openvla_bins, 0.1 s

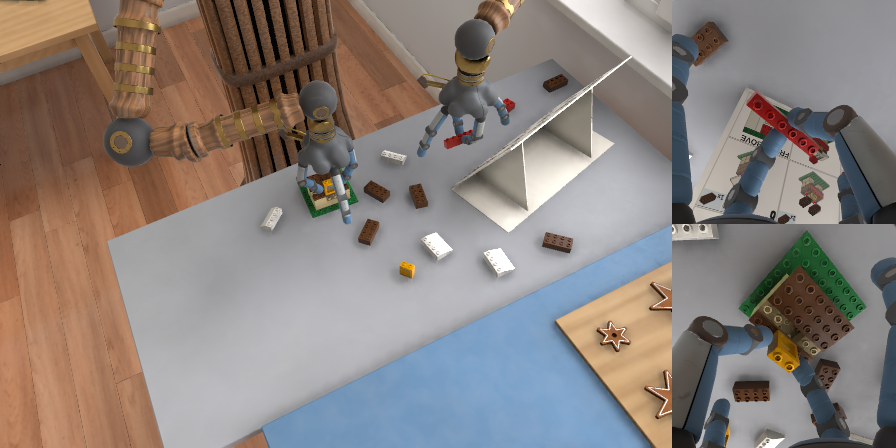R -14 -101 1459, 8 57 82, 93 -33 13, 34, tips 0 -30 178, 116 0 176, 0 23 178, -116 0 176. L 316 -219 1440, 10 59 80, -37 -73 58, 9, tips 0 19 181, 116 0 177, 0 -10 175, -116 0 177. Base. Camera 1197, -9 -58 -81

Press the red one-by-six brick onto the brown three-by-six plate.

128 127 127 128 128 128 52 128 128 128 134 128 125 128 130 128 122 128 125 128 128 128 128 128 128 0 128 128 128 128 128 128 128 128 128 128 128 128 128 128 128
